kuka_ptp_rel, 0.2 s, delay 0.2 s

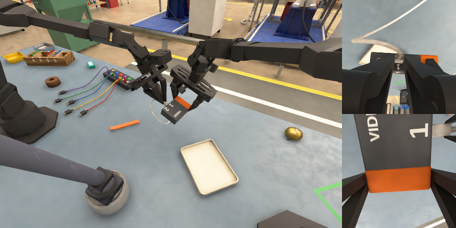R joints 51 17 91 14 60 57, 325 -74 110, -3 30 -95, 20 94 29, 60. L joints 56 21 87 32 50 -60, 290 -17 129, -10 -57 -82, 98 -17 0, 10. Camera -83 -238 474, 64 33 -69, 44 -90 -2

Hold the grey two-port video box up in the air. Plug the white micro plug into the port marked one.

R: PTP_REL {A1 0.00, A2 0.00, A3 0.00, A4 0.31, A5 -0.08, A6 0.03}
R: GRIP(54.9)
L: PTP_REL {A1 0.15, A2 0.15, A3 -0.21, A4 0.10, A5 0.16, A6 0.00}
L: GRIP(5.6)
